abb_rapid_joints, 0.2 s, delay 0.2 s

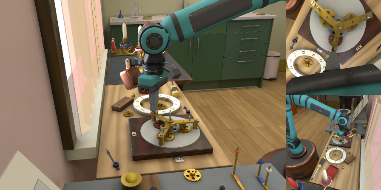R joints -18 10 102 0 69 35, 699 213 73, -1 0 -100, 28 96 0, 0. Camera 548 897 417, 24 -89 -39, -97 -25 -3
MoveAbsJ [-18.4,9.8,101.7,0.0,68.7,34.7], vmax, fine, tool0;
g_MoveTo 0.0;

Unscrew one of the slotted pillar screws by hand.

MoveAbsJ [-18.6,10.0,102.2,-0.2,67.7,-22.5], vmax, fine, tool0;
